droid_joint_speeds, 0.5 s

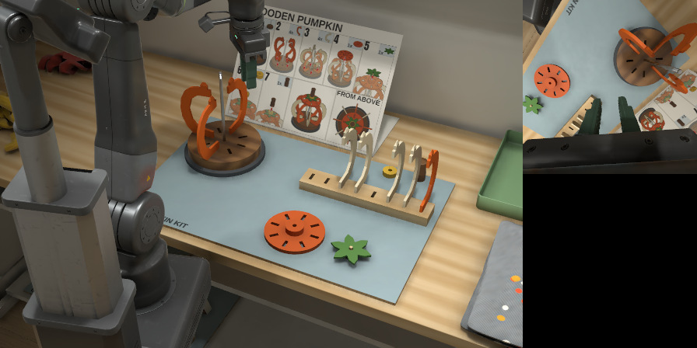R joints 13 17 85 0 79 -133, 454 -157 276, -1 0 -100, 86 51 0, 24. Torso joints 413. Camera -962 -487 1137, 77 17 -61, 20 -98 -2

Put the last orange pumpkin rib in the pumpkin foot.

[0.51, 0.19, -0.34, 0.00, 0.17, 0.69, 0.78, 0.000]
